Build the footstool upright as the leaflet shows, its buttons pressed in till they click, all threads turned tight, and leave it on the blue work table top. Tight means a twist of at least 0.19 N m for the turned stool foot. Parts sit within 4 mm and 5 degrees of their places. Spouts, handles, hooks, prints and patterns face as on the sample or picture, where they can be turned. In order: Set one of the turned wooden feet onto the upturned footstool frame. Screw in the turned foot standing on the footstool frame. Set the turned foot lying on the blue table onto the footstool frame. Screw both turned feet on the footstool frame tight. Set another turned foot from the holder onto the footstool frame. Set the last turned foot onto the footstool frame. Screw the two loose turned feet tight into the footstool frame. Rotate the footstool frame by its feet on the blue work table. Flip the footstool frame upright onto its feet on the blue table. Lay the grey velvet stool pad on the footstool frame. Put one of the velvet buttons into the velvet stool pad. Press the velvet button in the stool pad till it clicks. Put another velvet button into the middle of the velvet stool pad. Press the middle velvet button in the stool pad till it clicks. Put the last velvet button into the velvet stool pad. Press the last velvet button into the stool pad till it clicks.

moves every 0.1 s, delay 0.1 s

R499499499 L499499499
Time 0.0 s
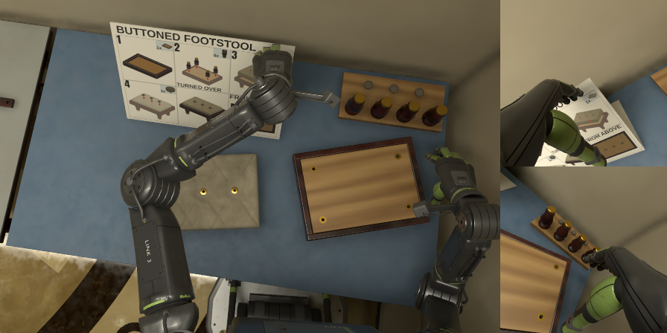C580 R602766288499600500507500600096t515488623i521606624m504606625r487607622l472604602e605780223 L515741337500600500492500400096t515512623i521394624m504394625r487393622l472396602e451725279

R499496499 L499496499
R500489499e500490501 L499489499e501491500
R500482499e500482499 L500482499e500482500
R500479499e500479498 L500479499e500479500
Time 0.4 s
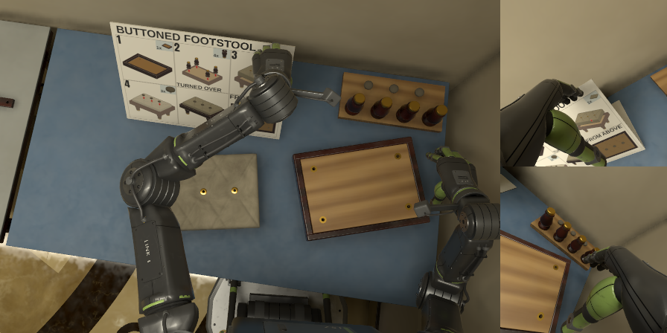C580 R602763288499600500507500600096t515488623i521606624m504606625r487607622l472604602e606778223 L514737337500600500492500400096t515512623i521394624m504394625r487393622l472396602e451724280

R499483499e499483499 L499483499e500483500
R499489499e499490499 L499490499e500491500
hold
hold
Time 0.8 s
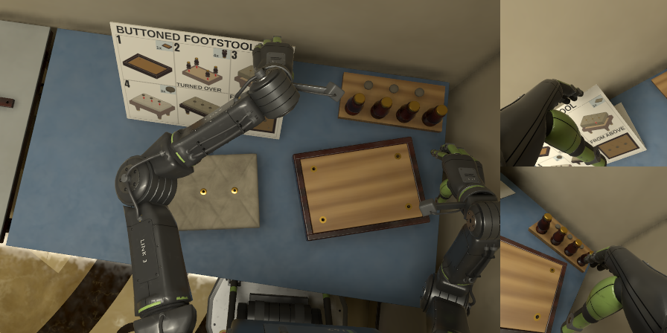C580 R602757288499600500507500600096t515488623i521606624m504606625r487607622l472604602e605771223 L515732337500600500492500400096t515512623i521394624m504394625r487393622l472396602e451717279

hold
hold
R491502508503499499500t500502501i500498501m500498500r500498500l500498501e506499497 L503500496500504499500t500498501i500502501m500502500r500502500l500502501
R481506518506497499500t500512501i500488501m500488500r500488500l500491505e505500495 L507503494500509498500t500489501i500512501m500512500r500512500l500509505
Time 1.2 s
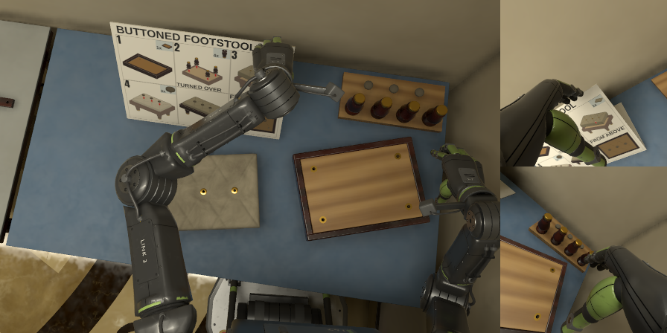C580 R602758289499600501507499600096t515488623i521606624m504606625r487607622l472604602e605771223 L515732337500600500492500400096t515512623i521394624m504394625r487393622l472396602e451717279

R471510526509496499500t500511501l500492504 L510506492500513498500r500512500
R465511532511495499500t500513500i500488500m500488500r500489500l501493503 L513506490500516497500t500487500i500512500m500512500r500512500
R461512536512494498500t500511500i500489500m500488500r500488500l501489503 L514507489499517496500t500488500i500511500m500512500r500512500l501511503
R461512536513494498500t500502500i500499500m500499500r500493500l500496502 L514508490499518496500t500496500i500502500m500501500r500507500l501506502
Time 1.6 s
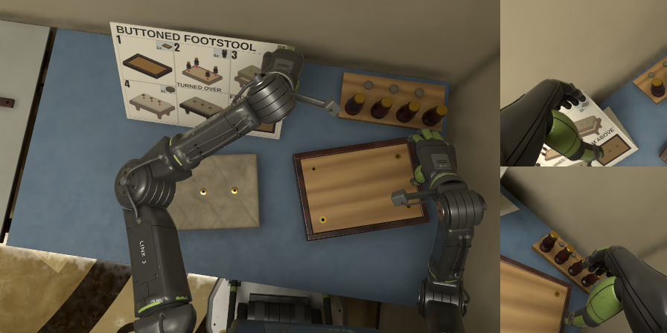C580 R589762302501599514501486599075t515502624i521591625m504593625r488593622l473593608e603772221 L520735334504600499472501404076t515498624i521409625m504407625r488407622l472405607e450720278

R461512536513494498500t500513500i500493500m500496500r500492500l499495501 L514508490500518496500t500482500i500510500m500506500r500507500l500507501
R462512536513494498500t500505500i500496500m500495500l499500499e493501504 L515507489500518496500t500496500i500501500m500501500l499501499
R463513536513494499500t500514500i500493500m500495500r500497500l499500499e496499506 L515507489500517497500t501481499i500509500m500507500l499500499
R466513534512495499500t500499500i500499500m500496500e496498508 L515507490499516497500t500504500i500500499m500504500l499497498
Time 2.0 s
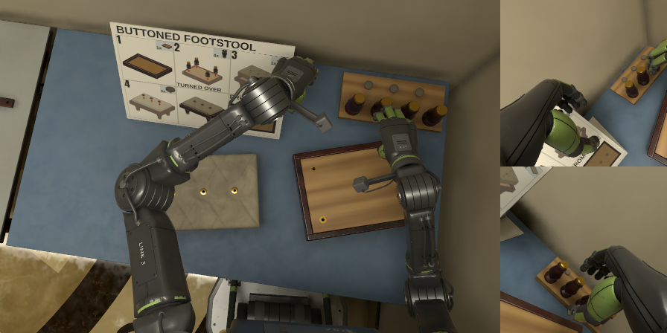C580 R573768318502595531491469595058t515512624i521584626m504586625r488584622l473583611e597774222 L527739330509600497447502415057t515486625i521416626m504413625r488415622l473417611e449724277

R473509527510496499500l499503499e499496509 L511505492499513497500i500500499
R480506519507497499500i500501500e500497507 L507503494500509498500i500498500l499496499
R490502509504498500500l499503498 L504502496500505499500
R496500502
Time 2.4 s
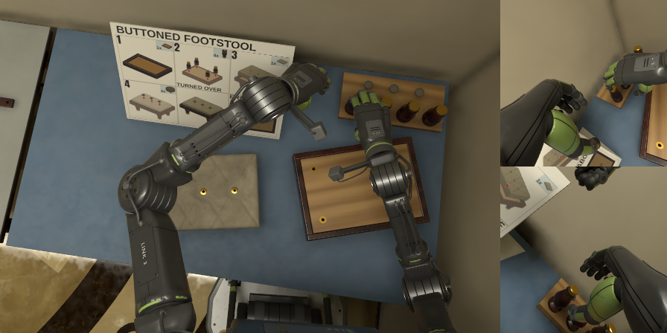C580 R562772329502591542486458590058t515511625i521583626m504584625r488584622l473583611e596773226 L531741327511599495434504425057t515489625i521417625m504417625r488416622l473417611e449726276

Ll499497499
Rl499504498
Rl499504498
Rl499504498
Rl499503498 L499498499
R501498498l499503498
hold
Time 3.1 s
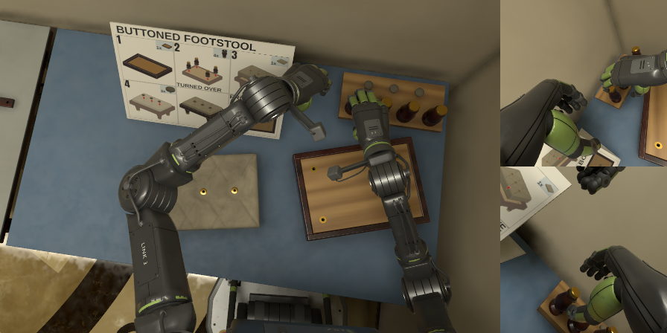C580 R562772329501590543486458589058t515511624i521583626m504584625r488584622l473583611e596773226 L531741327511599494433503426058t515490625i521417625m504417625r488416622l473417611e450727276

R500498499
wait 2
B501502496
B503507485
B507515469
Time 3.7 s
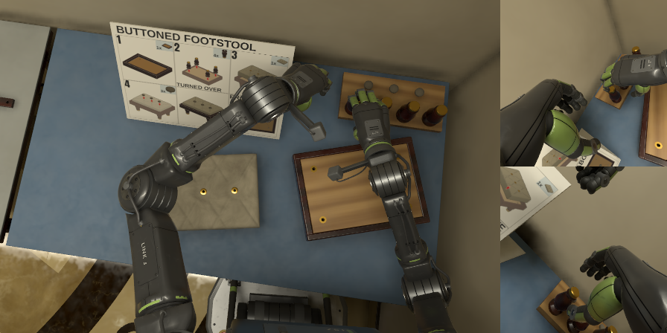C580 R562771329501590543486458590058t515511624i521583626m504584625r488584622l473582611e596773226 L531741327511599495433503426058t515490625i521417625m504417625r488416622l473417611e450727277

B511523453
B514528441
B516532434
B517533431
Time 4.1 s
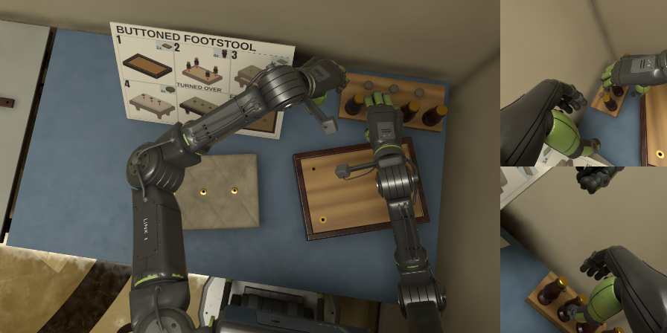C580 R572771328507590542497458591058t515511624i521583626m504584625r488584622l473582611e591773221 L541741329510599493424503435058t515490625i521417625m504417625r488416622l473417611e453727290

R501499498 B517533430
B515530436
B512525447
B509519460
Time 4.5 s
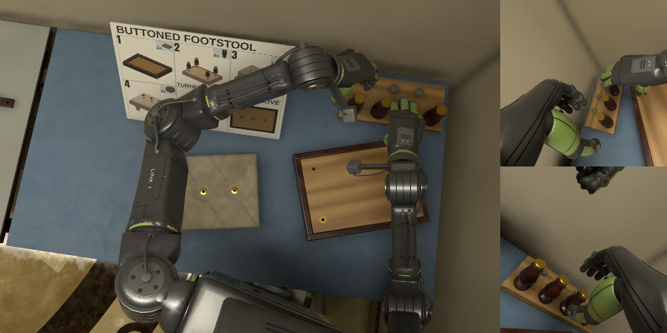C580 R585772324515590540516458589058t515511624i521583626m504584625r488584622l473582611e583773215 L555741332509599491413503451058t515490625i521417625m504417625r488416622l473417611e462727311

B506512475
L501498497
hold
hold
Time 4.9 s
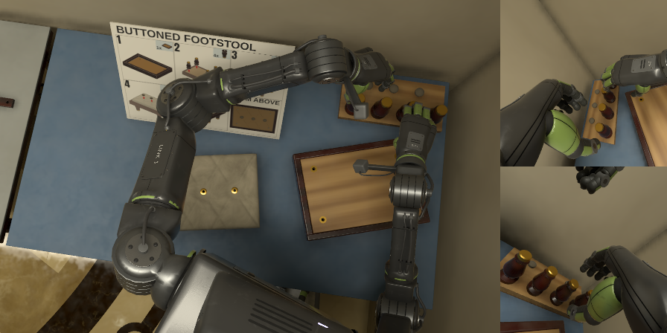C580 R590772322519590539523458588058t515511624i521583626m504584625r488584622l473582611e580773213 L561741332508599490409503459058t515490625i521417625m504417625r488416622l473417611e467726319

hold
hold
hold
hold
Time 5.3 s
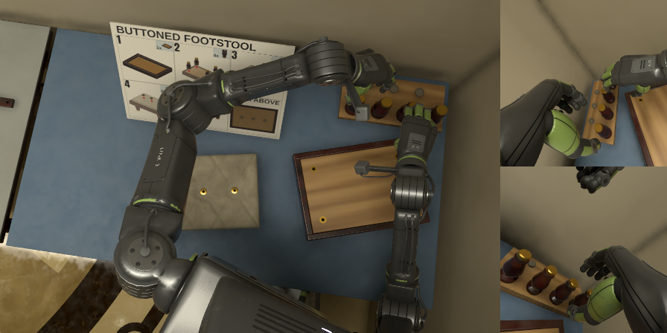C580 R591771321518590539523458588058t515511624i521583626m504584625r488584622l473582611e580773213 L561741331508599491409503459058t515490625i521417625m504417625r488416622l473417611e466726318

hold
hold
R503502504497498501500 L502510502501499501500
R507505510493496502500 L504523506502497501500
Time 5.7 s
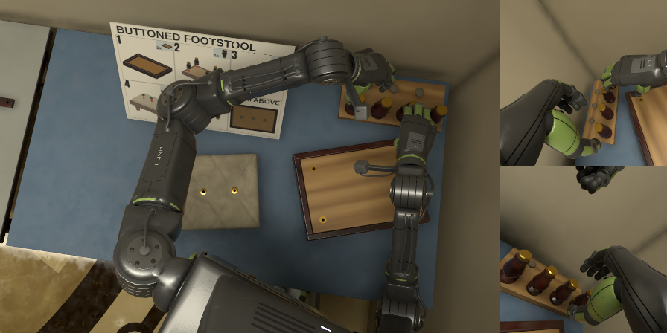C580 R591772322518591538523458588058t515511624i521583626m504584625r488584622l473582611e580773213 L561741332508599491409504459058t515490625i521417625m504417625r488416622l473417611e466726319

R512508516489495503500 L507536509502496502500
R515510519487494504500 L508544511503495503500
R516511520486493505500 L509548512503494503500
R516511520486492505500 L509548512503494503500
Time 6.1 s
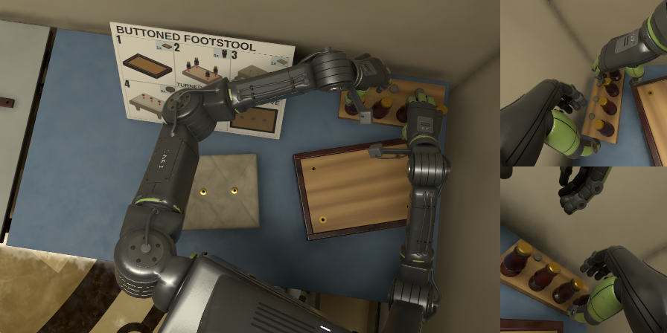C580 R595776329511597524517475595058t515511624i521583626m504584625r488584622l473582611e586767222 L564758336505600494412501453058t515490625i521417625m504417625r488416622l473417611e468732316

R514510520486492505500 L509546511504495503500
R513509518487493505500e512469532 L508543511504495502500
R510507514490495504500e511471526 L506535509503496502500
R509505510493497502500e508477518 L503524506502497501500
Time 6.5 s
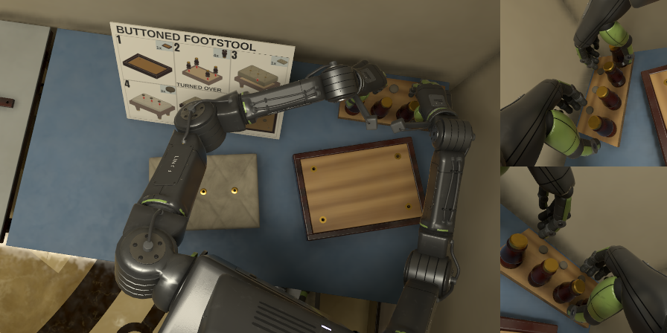C580 R601781337501600504506496600058t515511624i521583626m504584625r488584622l473582611e591755236 L568778342501600499416500446058t515490625i521417625m504417625r488416622l473417611e473738312

R504502504497498501500 L501510502
L499503499501499500500
hold
hold
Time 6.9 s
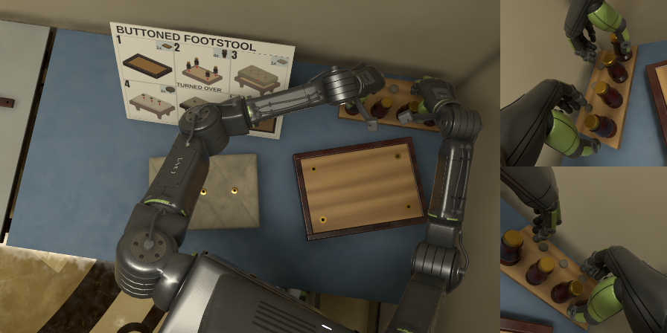C580 R602782339500600500504500600058t515511624i521583626m504584625r488584622l473582611e594749240 L569783343500600500417500444058t515490625i521417625m504417625r488416622l473417611e474740310

R498509502500500499500 L501508500
R497519503 L502519501499500500500
R496526502 L501527500
R499527500r500497500l499503498 L500527500r500503500l500498498
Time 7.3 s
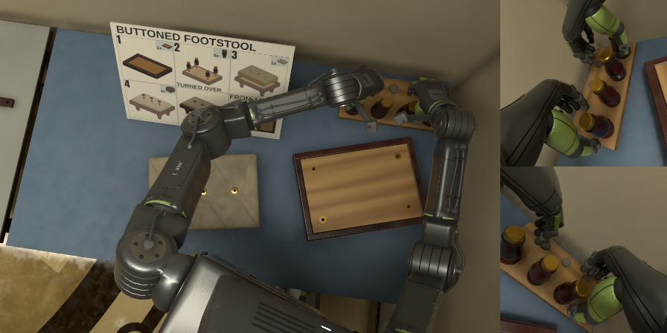C580 R602788340500600500504500600058t515511624i521583626m504584625r488584622l473582611e592750241 L570788344500600499417500444058t515490625i521417625m504417625r488416622l473417611e475742309

R499525499t500506500i500497500m500498500l499501498 L499526499t500494500i500503500m500502500l500500498
R499522499t500502500m500497500r500498500l499504498 L499523499t500498500i500502500l499497498
R499518499t500508499i500496499l500501498 L499518499t500492500i500504500m500503500l499499498
R499514499t500499500i500499500 L499514499t500501500i500501500m500501500
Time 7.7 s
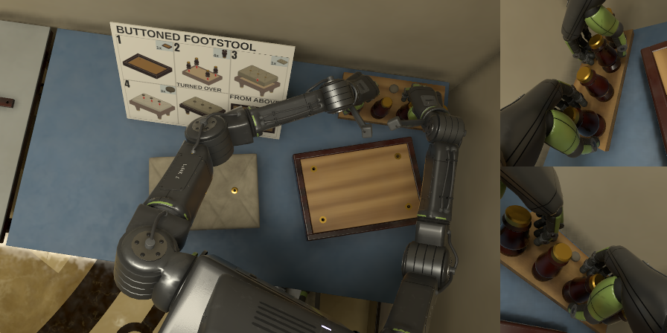C580 R602799340500600500504500600053t515514625i521581626m504582625r488581622l472584610e590752240 L570799344500600499417500444053t515487625i521419625m504418625r488419622l473416609e477746306

R499507499l500499500 L499507499l500501500
Li500499500
hold
Rt500505500i500495500m500495500r500495500l500495500 Lt500495500i500505500m500505500r500505500l500505500
Rt500505500 Lt500495500i500505500
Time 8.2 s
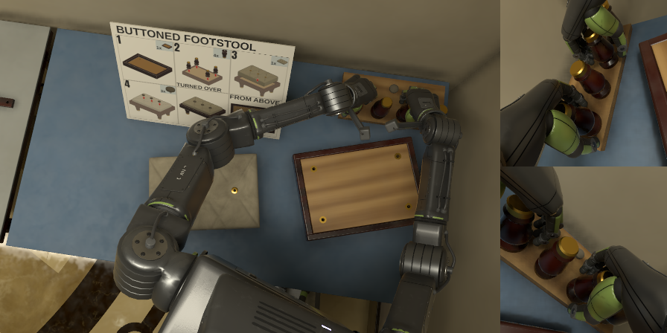C580 R601802340500600500504500600053t515513625i521581626m504581625r488581622l472584609e589753240 L570802344500600500417500444053t515487625i521420625m504419625r488419622l472417609e477747305

Ri500495500m500495500r500495500l500495500 Li500505500m500505500r500505500l500505500
Rt500504500i500495500m500495500r500495500l500495500 Lt500495500i500505500m500505500r500505500l500505500
Rt500504500i500494500m500495500r500495500l500495500 Li500505500m500505500r500505500l500505500
Rt500504500i500494500m500495500r500495500l500495500 Lt500495500i500505500m500505500r500505500l500505500
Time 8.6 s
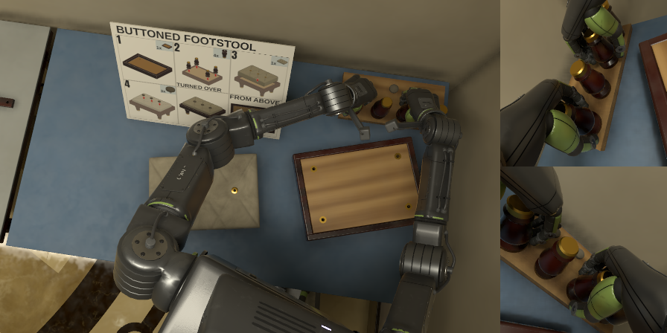C580 R601802340500600500504500600042t515518625i521575626m504575625r488576622l472578609e589753240 L570802344500600500417500444042t515482625i521425625m504425625r488425622l472423609e477747305

Rt500504500i500494500m500499500r500495500l500495500 Lt500495500i500505500m500505500r500505500l500505500
Rt500505500i500494500r500495500l500495500 Lt500495500i500505500m500505500r500505500l500505500
Rt500501500i500498500m500499500r500494500l500494500 Lt500499500i500501500m500501500r500506500l500506500
Rt500508498i500495498m500495498 Lt500490498i500505499m500502499
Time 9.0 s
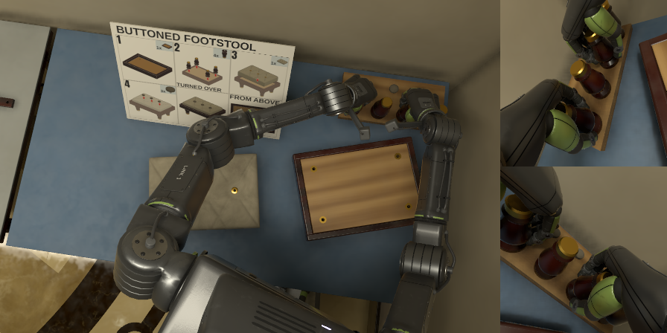C580 R601802340500600500504500600034t515522625i521569626m504573626r488569622l472571609e589753240 L570802344500600500417500444033t515478625i521431626m504430626r488431622l472429609e477747305

Rt501515496i500492497m500493498r500497500 Lt501482495i500509498m500505498
Rt501516496 Lt502476493i500512497m500507498
Ri499492498m500493498r500498500l500498500 Lt502479494i499512496m500508497
Rt501514497i499492498r500497499 Lt501480494i499514496m500510497r500502500l500502500
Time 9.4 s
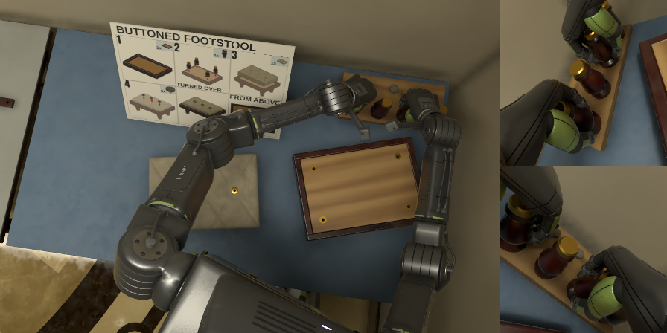C580 R602802340500600500504500600029t515525624i522567625m504572625r488565622l472567609e589753240 L570802344500600500417500444029t516474624i522431626m504429626r488435622l472433609e477747305

Ri499491498r500496499 Lt501484496i499512497
Rt501515496 Lt500487497i499510498m501508498
Rm501493498
hold
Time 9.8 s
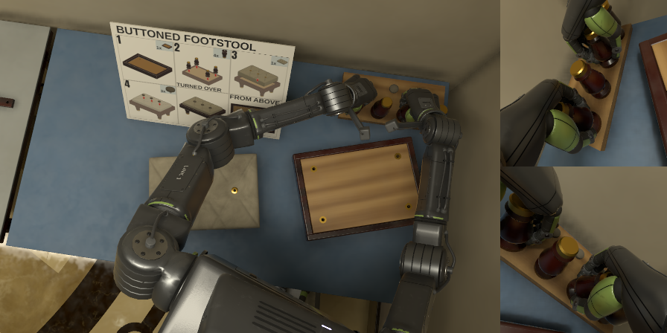C580 R601802340500600500504500600029t516525624i521567625m503571625r487564622l472565609e589753240 L570802344500600500417500444028t516474624i521432625m503430625r488437622l472435609e477747305

Rt500516496i499490497m501492498
hold
hold
Rt499517495
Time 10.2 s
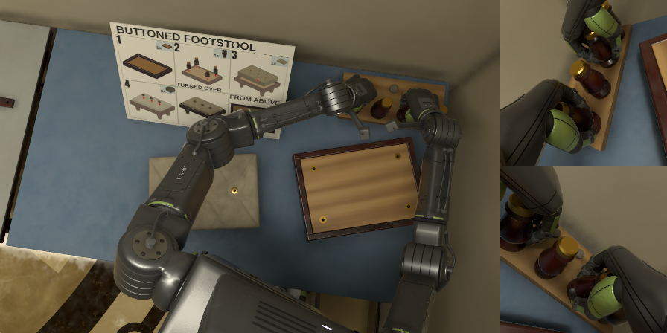C580 R601802340500600500504500600028t516526624i521566625m504571625r487563622l472565609e589753240 L570802344500600500417500444028t515474624i521432626m504430626r488437622l472435609e477747305

hold
hold
Rt500518495i500489497
hold
R499497499t500519495m500491498r501497499
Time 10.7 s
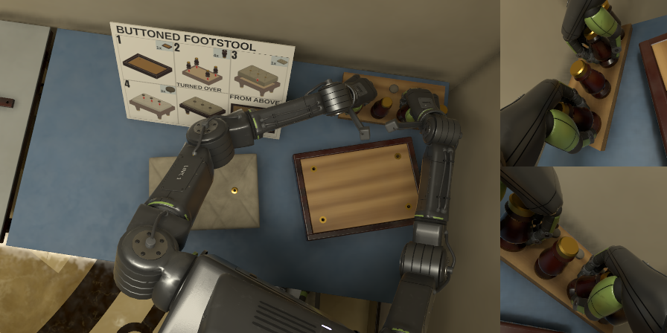C580 R601802340500600500504500600028t516526624i521566625m504571625r487563622l472565609e589753240 L570802344500600500417500444028t515474624i521432626m504430626r488437622l472435609e477747305

hold
L499498499
hold
hold
R499488498 L499487499e500493505
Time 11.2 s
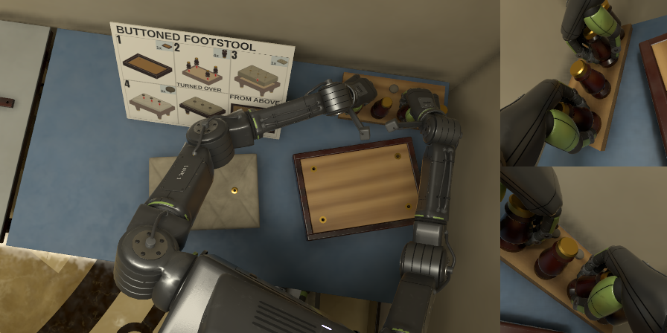C580 R601802340500600500504500600027t516526624i521566625m503571626r488563622l472565609e589753240 L570802344500600500417500444028t515474624i521432626m504430626r488437622l472435609e477747305

R498477498 L499476498
R498472495 L496471495500502500500
R496474490t499519495i499490498m501490497r500496499l501498500 L492474489500505500500t500485496
R493480478 L487479481501511499500t500483496i500511497m501508497
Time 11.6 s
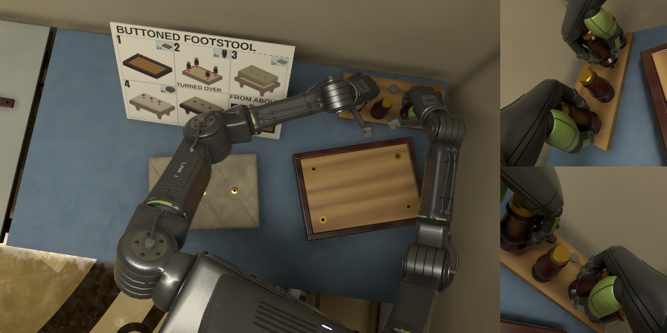C580 R601795339501600500504500600024t516528624i521564624m503570625r488563621l472565609e590753239 L569795343500600500416500445028t515474624i521432626m504430626r488437622l472435609e475744308

R489487465501499499500 L481486473501515499500t501481495i499512497m501509497
R486493455501498499500 L477493468501517500500t501480494i499513496
R485496451501497500500 L476496466501519500500
R486498450501497500500 L476497466501519499500e471500503
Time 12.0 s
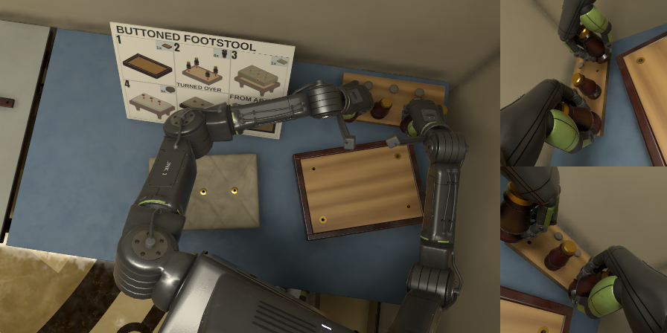C580 R598789326502600502503498600024t515527624i521563625m504569626r487562621l473563609e594759227 L562789333501600502407502462028t515474624i521433625m504430626r488437622l472435609e464745310

R486499450501498500500 L477497467501519499500
R485498451501498500500 L477497468501519499500
R485498451500497500500 L477497468501518500500
R486498452500497500500 L477497468501518500500
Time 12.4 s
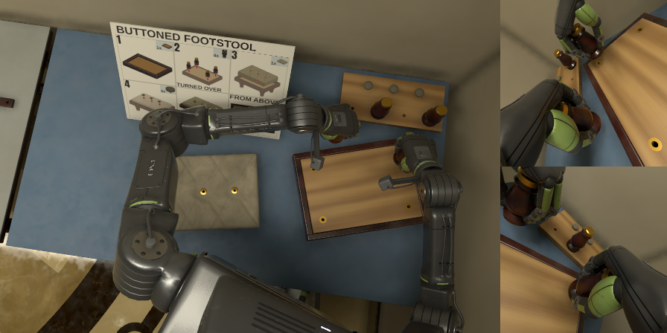C580 R592788305503600504500496600024t515527624i521563625m504569626r487562621l473563609e597765207 L553788319503600504401503490027t515474624i521433625m504430626r488437622l472435609e451745310

R487498456501498500500 L478497469501517499500t502480495m500510497r500501500l500501500
R490498465 L482497475500514499500
R493499475500499500500 L487498482500510500500
R496499487 L494499491500505500500
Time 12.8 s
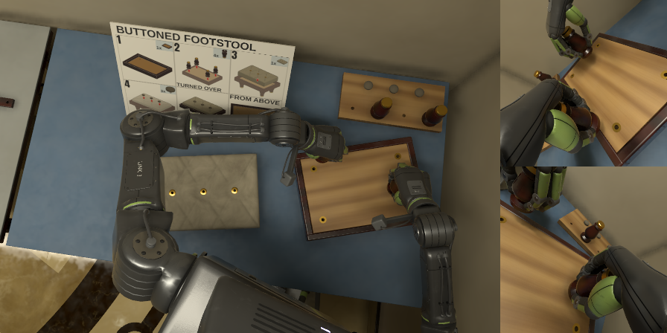C580 R588787287503600506497494600024t515527624i521563625m504569626r487562621l473563609e598766189 L544787306505600505401504514025t515473624i521434625m504431626r488438622l472436609e442744310

hold
hold
hold
hold
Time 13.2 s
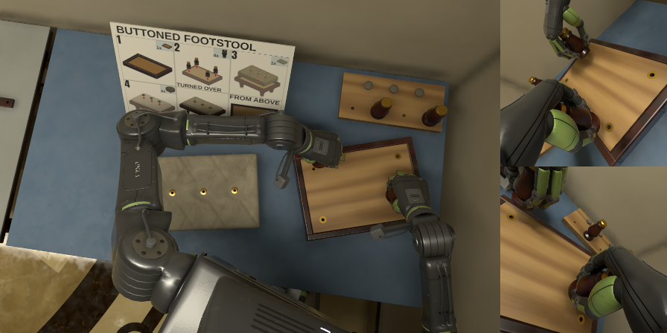C580 R587787284503600506496495600024t515527624i521563625m504569626r487562621l473563609e598765186 L543787304505600504402504519025t515473624i521434625m504431626r488438622l472436609e441744310

hold
R500499499
R500500500
hold
hold
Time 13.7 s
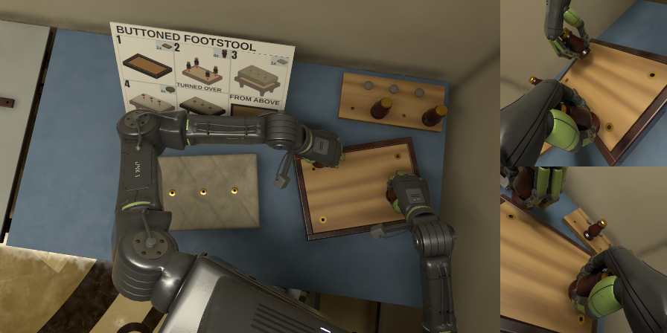C580 R587788284503600505496495600024t515527624i521563625m504569626r487562621l473563609e598765186 L543787304505600504402504518025t515473624i521434625m504431626r488438622l472436609e441744310

hold
B500503495
B501513482
B503523466
B504527461
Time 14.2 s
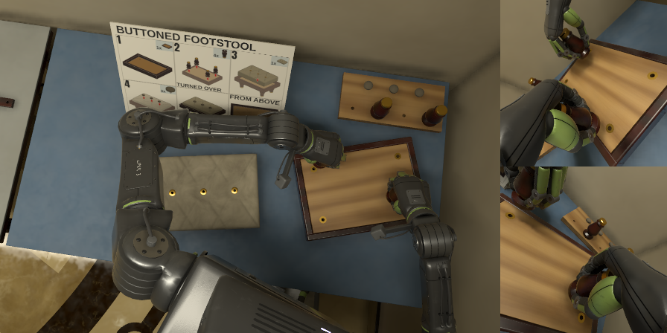C580 R588788282503600506498494600024t515527624i521563625m504569626r487562621l473563609e596765185 L544787304505600504402504520025t515473624i521434625m504431626r488438622l472436609e442744312

B502522469
L499499500 B501511486
hold
hold
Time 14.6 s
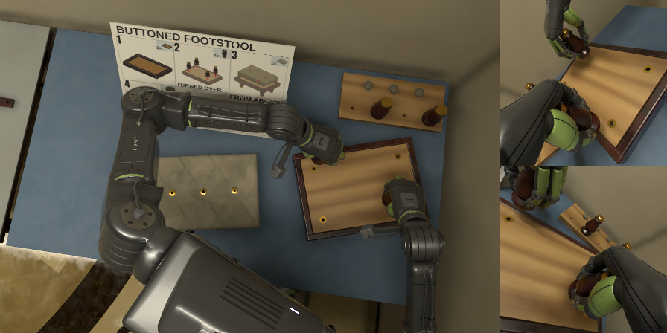C580 R584787281504600505507495600024t515527624i521563625m504569626r487562621l473563609e586766182 L542787306506600503404505529025t515473624i521434625m504431626r488438622l472436609e444744322

Lt501481494m501511496
hold
hold
hold
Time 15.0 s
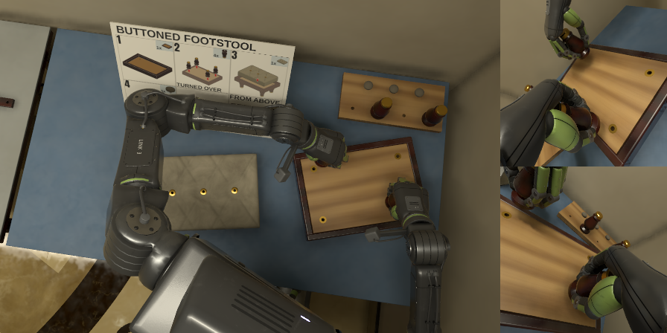C580 R587788280503600505507494600024t515527624i521563625m504569626r487562621l473563609e587765182 L544787304505600504404504529025t515473624i521434625m504431626r488438622l472436609e444744321

hold
hold
R501498499 L500498499
R505495498500498500500 L498495498500504501500
